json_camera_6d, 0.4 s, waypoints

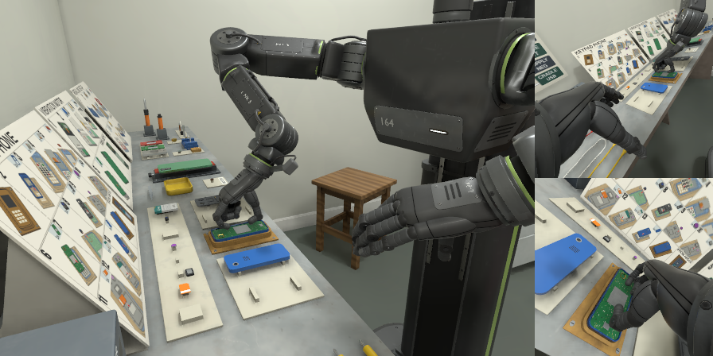R -57 100 714, 5 95 30, -93 16 -33, 23, tips 13 14 90, 14 64 92, 5 37 62, -8 34 55, -18 33 50. L 158 77 413, -10 72 69, 97 21 -8, 81, tips 13 10 103, 18 -89 104, 3 -90 105, -11 -90 102, -24 -88 86. Base. Camera 353, -3 -94 -34
{"right": {"position": [-0.057, 0.100, 0.714], "rotation": [0.357, 0.259, -0.898, -0.932, 0.155, -0.326], "gripper": 0.023, "thumb": [0.013, 0.014, 0.090], "index": [0.014, 0.064, 0.092], "middle": [0.005, 0.037, 0.062], "ring": [-0.008, 0.034, 0.055], "little": [-0.018, 0.033, 0.050]}, "left": {"position": [0.158, 0.077, 0.413], "rotation": [0.202, -0.659, 0.724, 0.974, 0.214, -0.077], "gripper": 0.081, "thumb": [0.013, 0.010, 0.103], "index": [0.018, -0.089, 0.104], "middle": [0.003, -0.090, 0.105], "ring": [-0.011, -0.090, 0.102], "little": [-0.024, -0.088, 0.086]}, "base": [0.000, 0.000, 0.000]}

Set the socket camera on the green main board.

{"right": {"position": [-0.057, 0.087, 0.710], "rotation": [0.347, 0.264, -0.900, -0.936, 0.154, -0.316], "gripper": 0.024, "thumb": [0.013, 0.014, 0.090], "index": [0.014, 0.064, 0.092], "middle": [0.005, 0.037, 0.062], "ring": [-0.008, 0.034, 0.056], "little": [-0.017, 0.033, 0.050]}, "left": {"position": [0.158, 0.077, 0.413], "rotation": [0.202, -0.659, 0.725, 0.974, 0.214, -0.077], "gripper": 0.081, "thumb": [0.013, 0.010, 0.103], "index": [0.018, -0.089, 0.104], "middle": [0.003, -0.090, 0.105], "ring": [-0.011, -0.090, 0.102], "little": [-0.024, -0.088, 0.086]}, "base": [0.000, 0.000, 0.000]}
